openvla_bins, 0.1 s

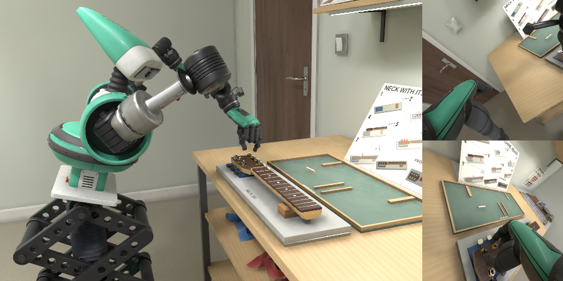R 128 22 1295, 5 97 24, 80 11 -59, 12, tips 15 27 124, 15 66 125, 7 43 71, -10 41 62, -22 40 56. L -73 -173 1543, 4 97 25, -96 11 -24, 96, tips 15 12 123, 21 -106 124, 4 -106 125, -13 -107 122, -28 -104 102. Base. Camera 432, -5 -97 -25

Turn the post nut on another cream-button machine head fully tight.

129 128 127 126 88 118 34 128 128 128 128 128 128 128 128 129 128 128 128 129 127 130 128 128 128 128 128 128 255 128 128 128 128 128 128 128 128 128 128 128 128 128 128 128 128 128 128
